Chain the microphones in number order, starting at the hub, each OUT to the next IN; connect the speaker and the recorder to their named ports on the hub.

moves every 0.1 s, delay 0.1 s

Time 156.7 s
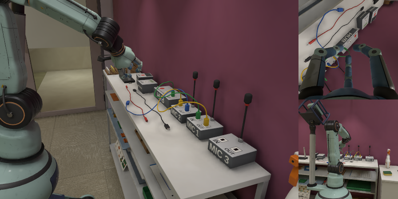C521 R483553480527566570547428550028t500478647i519511647m481511647e388478428

hold
hold
hold
hold
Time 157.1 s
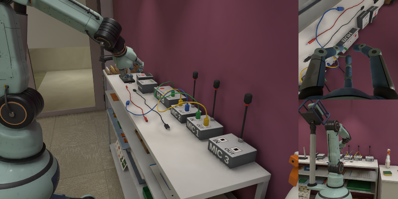C521 R484553481527566570548428550028t500478647i519511647m481511647e388478428

hold
R496506509502502504500
R492512518504505508500
R489516525506507510500
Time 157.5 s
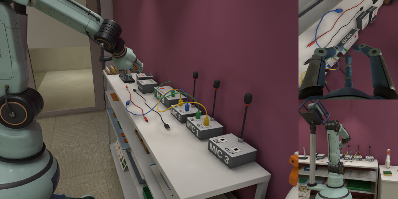C521 R483555483526566570552429548028t500478647i519511647m481511647e389478427

R487519530507508512500
R486521532507508513500
R487522531507508514500
R487523529507508514500
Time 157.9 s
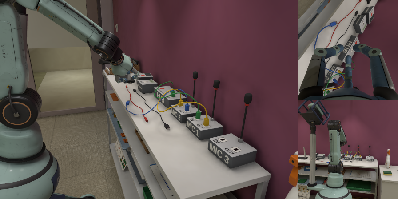C521 R478563497523563574569436534028t500478647i519511647m481511647e393478425

R487526527507508514500
R489530522507507514500
R491534515507507514500
R495537505505506512500
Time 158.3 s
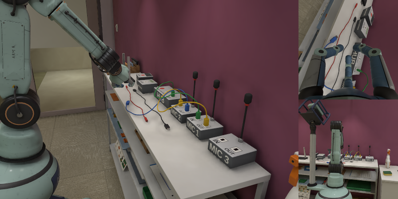C521 R473575508518559578584450519028t500478647i519511647m481511647e403479428

R497537498504505509500
R498530496502503505500
R499521497501501502500
R499511498
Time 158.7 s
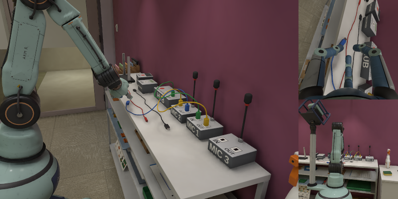C521 R471590507516557580591459511028t500478647i519511647m481511647e416482434

R500505499
hold
R500500500
hold
hold
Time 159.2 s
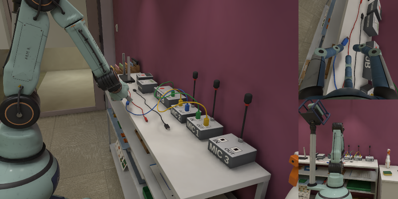C521 R471592507516557580591459511028t500478647i519511647m481511647e419483435

R501505509
R503510518
R503513521
R503513518
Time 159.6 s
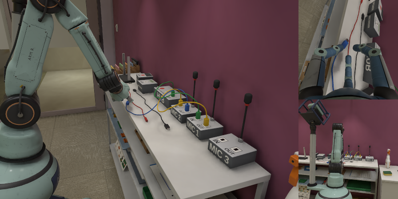C521 R472594512516557580591459511028t500478647i519511647m481511647e422484438

R502512513
R502512509
R501512507
R501511505499500500500
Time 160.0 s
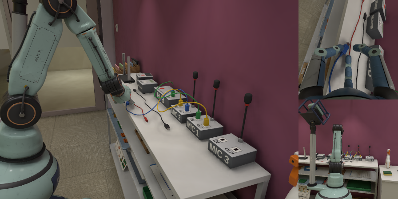C521 R473600518516557580591459511028t500478647i519511647m481511647e428488443

R500507502
R500502501500500500500
hold
Rt500505501i494497500m504496500
Rt500510501i490494500
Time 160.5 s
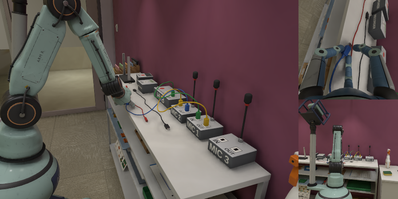C521 R473602519516558580591459511027t500479646i519511647m482512647e430489444

Rt500505500i495497500m505496500
R500501500i495497499m501499499
Rt500504498i497498498m505496498
Rt500508497i493496496m508493495
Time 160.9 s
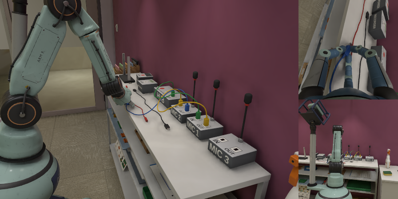C521 R473602519516558580591459511015t500485647i512507647m485510647e431490445

Rt500510495i491495494m512491493
Rt500508496i494497496m509492494
R500501500t500504498i501500500m505493497
Ri503502502m504493497
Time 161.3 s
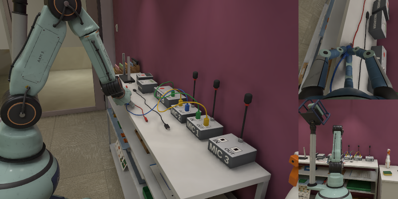C521 R473603519516558580591459511008t500487646i505503642m487510646e431490445

Rt500505498i502501502m505492497
R500501500t500504498i502501501m503493497
hold
Rm504493497
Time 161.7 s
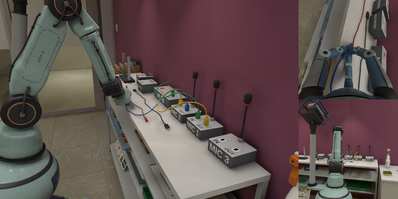C521 R473603519516558580591459511010t500486646i507504644m486510647e431490445

Rt500505498i499499499m506492496
Ri498499499m507491496
R500500500t500506497i497498498m508491495
R500497500t500507497i496498498m509490495
R500492500
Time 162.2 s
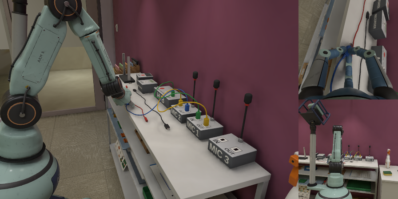C521 R473603519516558580591459511009t500486646i506504643m486510646e431490445

R500488500t500505498i501501501m505492497
R501485500t500506497i501501501m506491496
R501486500
R500488500t500504498i503502502m503494498
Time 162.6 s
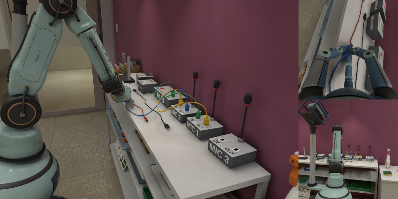C521 R473598519516558580591459511008t500486647i505503643m486510646e427488443

R500493500
Rt500505498i502501501
hold
R500500500
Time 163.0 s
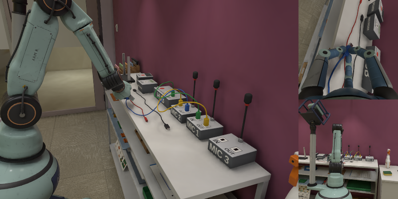C521 R473595518516558580591459511011t500486647i508505644m486509647e425486441

R500498499i499499499m505493496
R502492492500499498500t500506497i498499499m506492496
R506485483500498496500
R510476474499497494500
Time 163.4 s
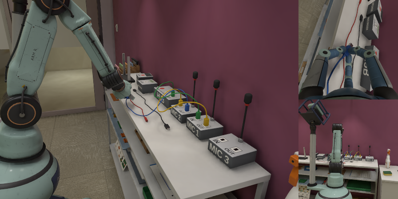C521 R474593516517557580590458512010t500486647i507504644m486509646e423485440

R512471469497496492500
R513470465495496491500t500507497i499499499m507491496
R515472462493497491500t500508497i497498498m508490495
R516477460492498492500t500510496i496497497m510490494
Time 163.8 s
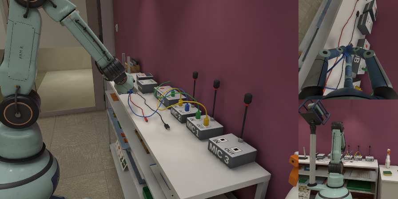C521 R479580502519560578583448519009t500486647i506503643m486509646e413481432

R517481459490498493500t500511495i495497497m512489493
R518486457488498494500t500512494i495497497m513488491
R519490456486499495500t500513493i494497496m515487490
R520492456485499496500
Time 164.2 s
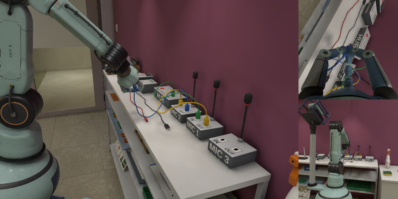C521 R486573483523569568577444530006t500486647i503502641m486509646e403479429

R520493456484499497500
R520494456483499498500i495497497
R519495457483499498500
R519495457482500499500
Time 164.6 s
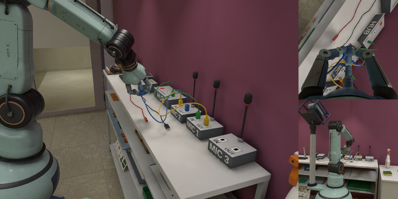C521 R495570463525582551574450544006t500486646i503502641m486509646e401479430

R520495457481500500500
R522496459481499500500
R525498461482499500500m514486490
R528501465482499501500
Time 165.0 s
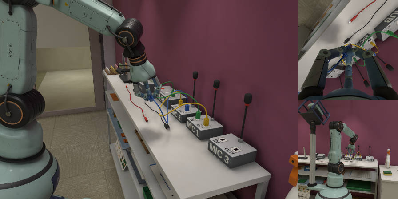C521 R503568443525593527573463557006t500486646i503502641m486509646e405480430

R532503469482498502500
R536505473481498502500
R537508478482497501500
R539510481482497501500
